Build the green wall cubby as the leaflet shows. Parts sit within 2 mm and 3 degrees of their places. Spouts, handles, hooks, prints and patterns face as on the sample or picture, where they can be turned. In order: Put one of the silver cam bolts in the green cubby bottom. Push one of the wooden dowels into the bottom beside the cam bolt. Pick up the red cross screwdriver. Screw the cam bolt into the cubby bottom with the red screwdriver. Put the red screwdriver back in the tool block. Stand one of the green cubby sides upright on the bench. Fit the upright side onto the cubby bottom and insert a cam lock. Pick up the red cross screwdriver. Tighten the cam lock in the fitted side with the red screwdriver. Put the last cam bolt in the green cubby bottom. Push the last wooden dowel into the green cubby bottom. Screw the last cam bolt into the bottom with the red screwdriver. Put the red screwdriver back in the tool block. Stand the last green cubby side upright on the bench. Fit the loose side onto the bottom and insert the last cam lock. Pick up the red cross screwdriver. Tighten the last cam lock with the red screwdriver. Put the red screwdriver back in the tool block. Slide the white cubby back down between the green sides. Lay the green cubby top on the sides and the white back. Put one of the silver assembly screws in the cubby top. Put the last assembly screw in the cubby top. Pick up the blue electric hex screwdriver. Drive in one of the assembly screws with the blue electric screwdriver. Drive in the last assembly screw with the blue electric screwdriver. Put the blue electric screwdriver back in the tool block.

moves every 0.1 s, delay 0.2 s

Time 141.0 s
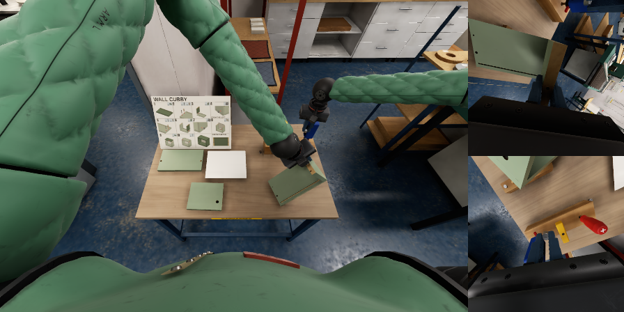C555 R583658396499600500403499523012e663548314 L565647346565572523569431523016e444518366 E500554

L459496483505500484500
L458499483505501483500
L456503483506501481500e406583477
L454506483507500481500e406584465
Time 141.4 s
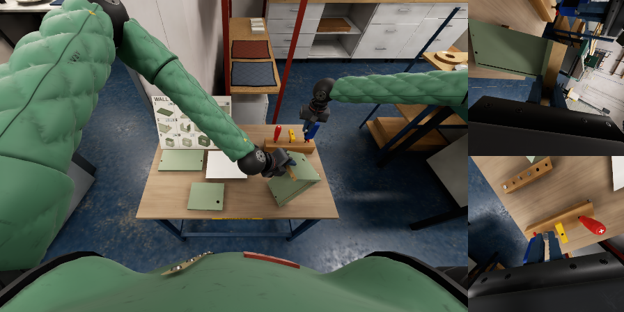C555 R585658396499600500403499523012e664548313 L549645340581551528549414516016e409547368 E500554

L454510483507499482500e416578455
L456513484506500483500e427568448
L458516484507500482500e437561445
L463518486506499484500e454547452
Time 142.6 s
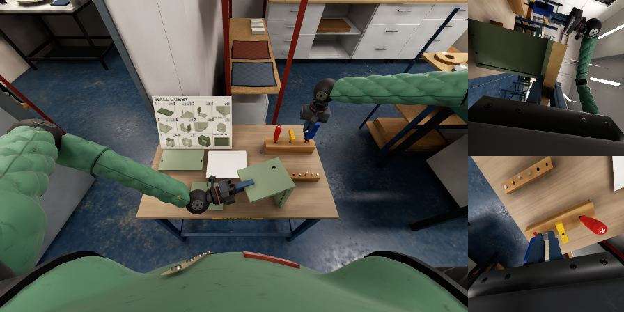C555 R585658397499600500403499523012e665548314 L516656329595499532499400500016e356597334 E500554

R483495479500527500500e495499505
R476493472500538500500e498502504
R472492467500543499500e500516500 Le501498502
R472493466499544500500
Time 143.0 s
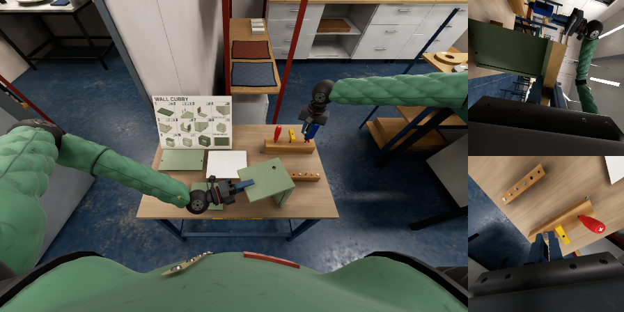C555 R580657391499600500414499550012e665548313 L516656329595499532499400500016e356597334 E500554

R472493466500545500500
R472492467500546500500
R471493467500545500500e494506508
R472493468499544500500e494504509
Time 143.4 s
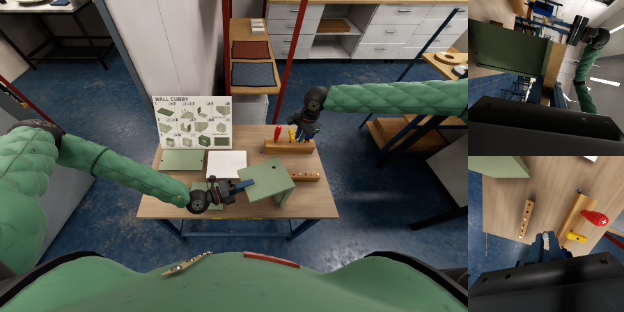C555 R570654379500600500455500589012e667553312 L517656329595499532499400500016e356597335 E500554

R473493468499543500500e492506510
R473493468500543500500
R473494467500544500500
R474493468500543500500
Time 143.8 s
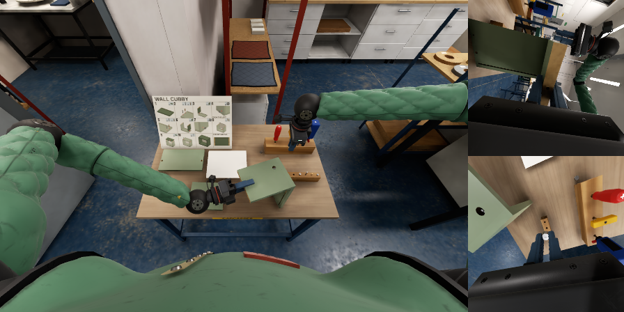C555 R556652364500600500528500596012e665556315 L517656329595499532499400500016e357597335 E500554

R473493468500543500500e488509514
R475494471500539500500
R479495475500534500500
R485496482500525500500
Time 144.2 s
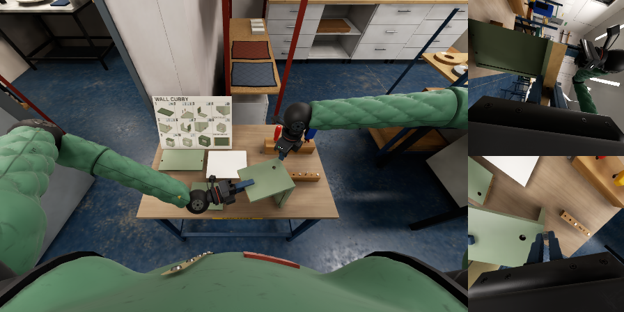C555 R545649351500600501580499560012e661560320 L517656329595499532499400500016e357597335 E500554

R491497489500514501500
R496498494500506501500
hold
hold
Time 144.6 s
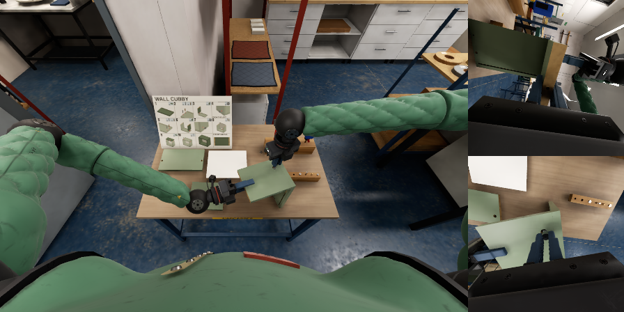C555 R539648344500600500594500533012e659563321 L517656329595499532499400500016e357597335 E500554

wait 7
R500499499
hold
hold
R500499498
hold
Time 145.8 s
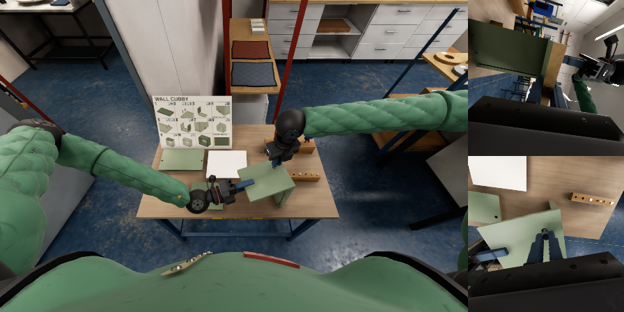C555 R539648344500600500595500532012e659563321 L517656329595499532499400500016e357597335 E500554

hold
R499499499
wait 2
R499500499500501499500
R499501499
R498504499
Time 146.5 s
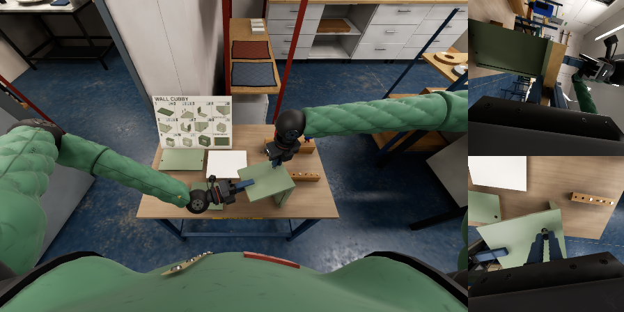C555 R539648344500600500595500532012e659563321 L517656329595499532499400500016e357597335 E500554

R498506499
R498506499
R499505499
R499504499
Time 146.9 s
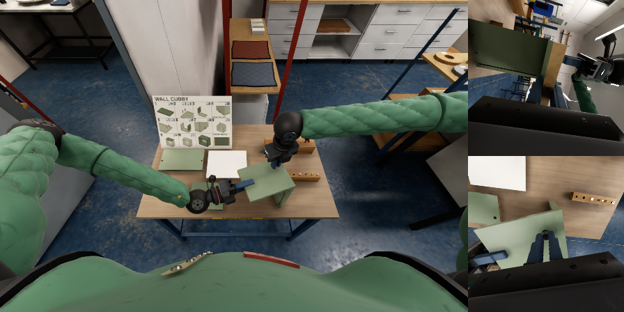C555 R539651344501600500595499532012e658565322 L517656329595499532499400500016e357597335 E500554

R499504499
R500503499
R500502499
R500501499
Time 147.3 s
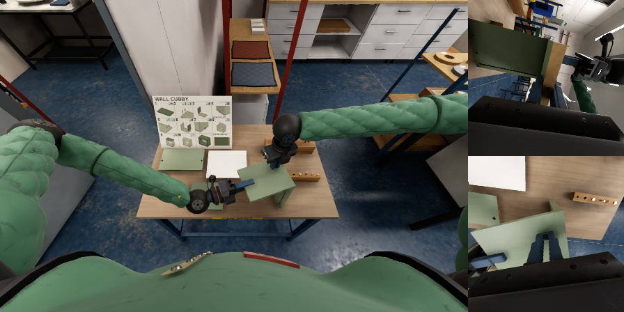C555 R539653344501600500595499532012e658566322 L517656329595499532499400500016e357597335 E500554

Re496497504
hold
hold
hold
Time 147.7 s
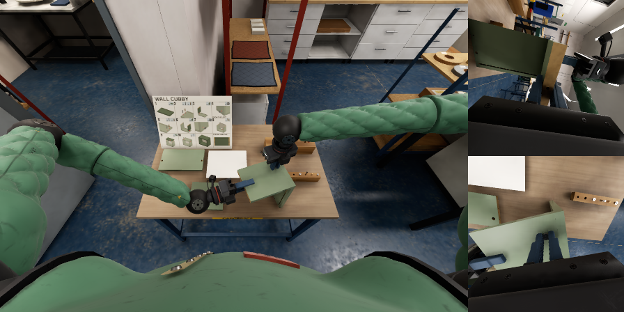C555 R539654344501600500595499532012e658565322 L517656329595499532499400500016e357597335 E500554

R500499499500500499518
hold
hold
hold
L500499500500500501500
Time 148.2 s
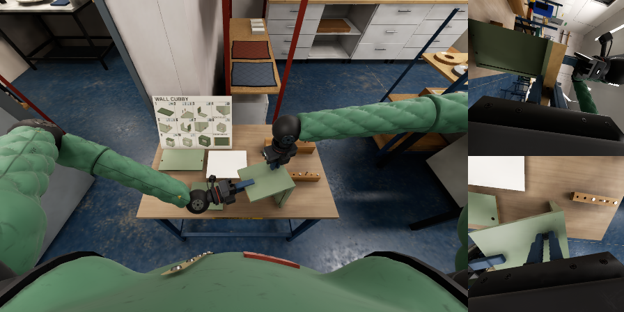C555 R539654344501600500595499532022e657565323 L517656329595499532499400500016e357597335 E500554

hold
hold
hold
R499496499
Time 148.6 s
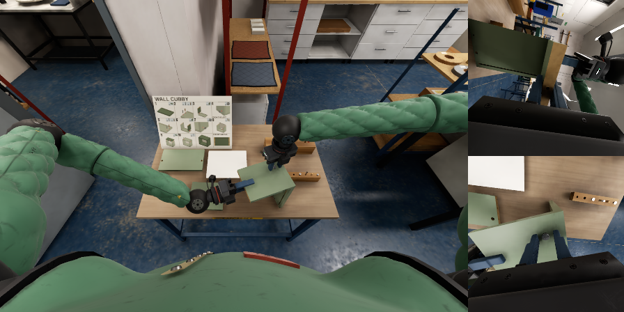C555 R539654344502600500595498531030e657565323 L517656329595499532499400500016e357597335 E500554

R499492499
R499486499
R499482501500499500503
R502482512500494500500
